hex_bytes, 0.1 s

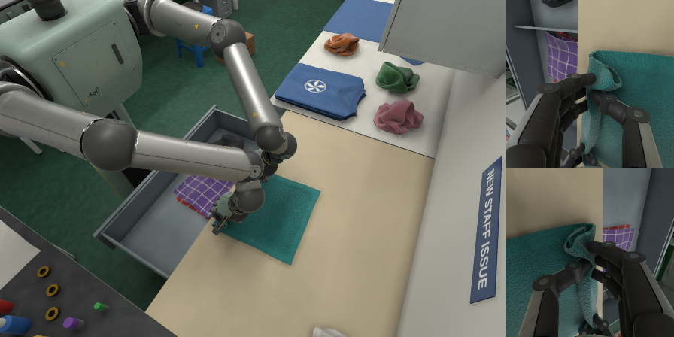R -126 778 387, -39 89 25, -78 -46 42, 4, tips 0 -7 142, 23 6 144, 0 14 148, -23 6 145. L -39 774 537, -42 88 22, 76 47 -44, 4, tips 0 10 141, 23 -1 144, 0 -11 148, -23 -4 146. Base. Camera 1592, -4 81 59, 100 4 0

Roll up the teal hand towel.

7FD7E980082680280FFFF8008008008008008008008008008008008008098188017DC80D801FFF800800800800800800800800800800800800800800800
